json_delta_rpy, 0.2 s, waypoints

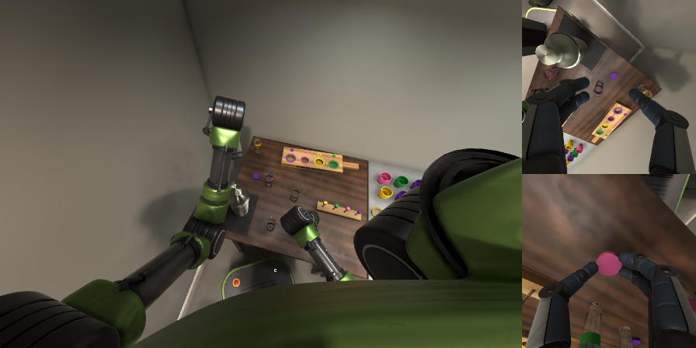R 252 -242 50, 0 0 -100, -17 99 0, 28, tips 0 -24 145, 12 22 146, -12 21 146. L 544 -40 322, 0 0 -100, 100 0 0, 56, tips 0 37 146, 12 -35 146, -12 -35 146. Base. Head -15 60. Camera 96 -19 885, 48 -13 -87, -27 -96 0

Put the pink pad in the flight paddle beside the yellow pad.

{"right": {"position": {"x": 35.7, "y": -16.0, "z": 51.3}, "rotation": {"roll": -0.1, "pitch": 0.0, "yaw": 0.0}, "grip": 0.11, "thumb": {"thumb_x": 0.0, "thumb_y": 8.0, "thumb_z": -2.6}, "index": {"index_x": 0.0, "index_y": -6.2, "index_z": -1.7}, "middle": {"middle_x": 0.0, "middle_y": -5.4, "middle_z": -1.7}}, "left": {"position": {"x": 0.3, "y": 0.3, "z": -0.2}, "thumb": {"thumb_x": 0.0, "thumb_y": -0.1, "thumb_z": -0.6}, "index": {"index_x": 0.0, "index_y": -1.0, "index_z": -0.1}, "middle": {"middle_x": 0.0, "middle_y": -1.0, "middle_z": -0.1}}, "base": {"forward": 0.1, "left": 0.1, "turn_left": 0.0}}
